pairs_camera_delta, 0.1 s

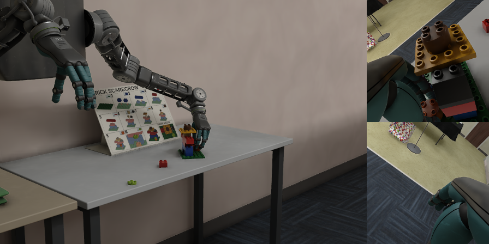R -236 -46 1074, 0 98 20, 77 13 -62, 96, tips 15 -12 123, 21 106 124, 4 106 125, -13 107 122. L 58 100 2170, -14 98 13, -40 -18 90, 24, tips 15 -27 124, 25 -65 125, 6 -67 125, -10 -43 56. Base. Camera 1308, 0 -98 -20

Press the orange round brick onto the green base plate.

R: position x=+0 y=+0 z=+0 | L: position x=+0 y=+1 z=+0 grip=-15 thumb thumb_x=+2 thumb_y=-22 thumb_z=-8 index index_x=-3 index_y=+11 index_z=-3 middle middle_x=+0 middle_y=+11 middle_z=-4 ring ring_x=+0 ring_y=+0 ring_z=+0 | base forward=+0 left=+0 turn_left=+0.0
